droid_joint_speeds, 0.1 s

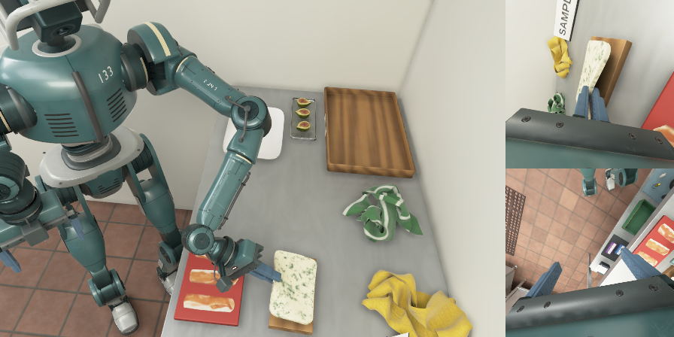R joints 104 53 -87 121 -75 97 -111, 369 -194 243, 0 0 -100, 0 100 0, 110. L joints 85 17 -115 81 -142 90 34, 600 188 65, 59 59 -56, -39 -40 -83, 6. Torso joints 441. Base. Camera 914 -132 902, -54 42 -73, 59 80 3

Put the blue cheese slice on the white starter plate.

[0.00, 0.00, 0.00, 0.00, 0.00, 0.00, 0.00, 0.00, 0.18, 0.29, 0.37, -0.01, 0.62, -0.29, -0.56, 0.93, 0.000, 0.000, 0.000, 0.00]
